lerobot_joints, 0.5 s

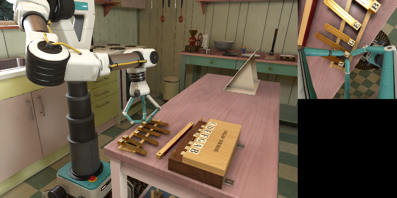R joints 61 35 -84 112 -126 87 82, 422 -55 3, 17 -2 -99, -98 11 -17, 22, tips 0 -18 165, 15 9 165, -15 9 165. Torso joints 409. Base. Camera 804 -779 438, -42 84 -35, 89 45 1
{"j1.pos": 61.5, "j2.pos": 35.3, "j3.pos": -84.1, "j4.pos": 111.6, "j5.pos": -126.3, "j6.pos": 87.1, "j7.pos": 82.0, "grip.pos": 13, "thumb_x.pos": 0.0, "thumb_y.pos": -17.9, "thumb_z.pos": 165.5, "index_x.pos": 15.0, "index_y.pos": 8.6, "index_z.pos": 165.2, "middle_x.pos": -14.7, "middle_y.pos": 8.6, "middle_z.pos": 165.5, "t1.pos": 409.5, "forward.pos": 0.0, "left.pos": 0.0, "turn_left.pos": 0.0}

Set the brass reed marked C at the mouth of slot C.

{"j1.pos": 60.4, "j2.pos": 35.2, "j3.pos": -84.7, "j4.pos": 110.7, "j5.pos": -127.6, "j6.pos": 85.8, "j7.pos": 81.7, "grip.pos": 17, "thumb_x.pos": 0.0, "thumb_y.pos": -20.9, "thumb_z.pos": 168.0, "index_x.pos": 18.0, "index_y.pos": 10.5, "index_z.pos": 167.8, "middle_x.pos": -18.3, "middle_y.pos": 10.2, "middle_z.pos": 167.9, "t1.pos": 409.5, "forward.pos": 0.3, "left.pos": 0.1, "turn_left.pos": 0.0}
